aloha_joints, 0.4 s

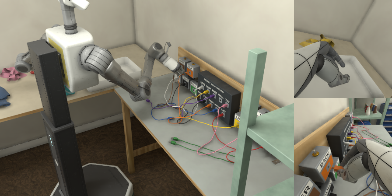R joints 40 -2 -33 79 -34 -115 138, 697 -114 981, 62 -11 -78, -17 -99 0, 1, tips 17 38 133, 17 61 135, 7 49 68, -11 47 60. L joints -40 46 -13 140 -37 -57 151, 381 422 981, 83 -22 -51, -26 -97 0, 13, tips 15 -30 134, 16 -71 135, 7 -47 80, -11 -43 71. Torso joints 790. Base. Camera -466 -1555 1916, 45 73 -52, 84 -54 -4
[-0.691, 0.807, -0.231, 2.447, -0.654, -0.998, 2.630, 0.12, 0.015, -0.030, 0.134, 0.016, -0.071, 0.135, 0.007, -0.047, 0.080, -0.011, -0.043, 0.071, 0.697, -0.041, -0.569, 1.373, -0.586, -2.007, 2.403, 0.01, 0.017, 0.038, 0.133, 0.017, 0.061, 0.135, 0.007, 0.049, 0.068, -0.011, 0.047, 0.060, 0.790, 0.000, 0.000, 0.000]

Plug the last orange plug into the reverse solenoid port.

[-0.690, 0.807, -0.232, 2.447, -0.654, -0.999, 2.630, 0.13, 0.016, -0.030, 0.134, 0.017, -0.071, 0.135, 0.006, -0.047, 0.080, -0.011, -0.043, 0.071, 0.696, -0.040, -0.568, 1.373, -0.585, -2.004, 2.403, 0.00, 0.019, 0.053, 0.128, 0.020, 0.045, 0.129, 0.007, 0.049, 0.067, -0.011, 0.047, 0.059, 0.790, 0.000, 0.000, 0.000]
